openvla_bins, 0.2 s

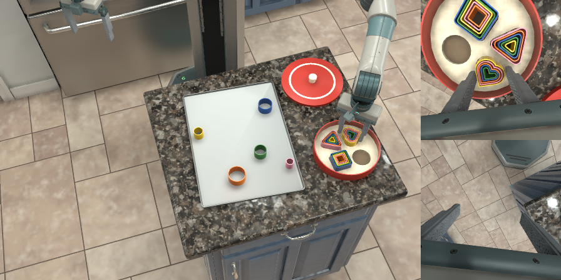R -406 -371 1738, 6 53 84, 94 25 -22, 128. L 473 -23 1695, 5 53 85, -87 -39 30, 63. Base. Camera 1481, -6 -53 -84

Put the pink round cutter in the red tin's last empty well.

128 128 128 128 128 128 255 124 119 110 128 128 128 125 128 128 128
